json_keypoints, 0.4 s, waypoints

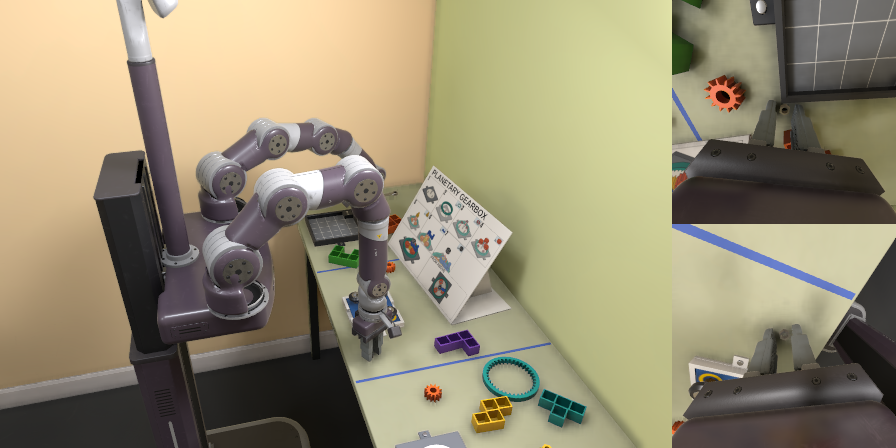R 373 -144 16, -1 0 -100, -86 -50 1, 24. L 528 386 17, -1 0 -100, 24 97 -1, 24. Base. Camera 67 -1142 1040, 18 83 -52, 97 -23 -2
{"right": {"points": [374.1, -143.4, 136.0, 392.2, -132.5, 15.8, 354.1, -154.7, 16.2]}, "left": {"points": [529.3, 386.7, 136.6, 532.9, 407.8, 16.5, 522.4, 365.0, 16.8]}, "base": [0.0, 0.0, 0.000]}

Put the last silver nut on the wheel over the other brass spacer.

{"right": {"points": [374.0, -143.7, 133.0, 381.8, -138.9, 13.0, 364.4, -148.9, 13.1]}, "left": {"points": [528.2, 387.1, 134.2, 529.8, 396.5, 14.1, 525.0, 377.1, 14.2]}}
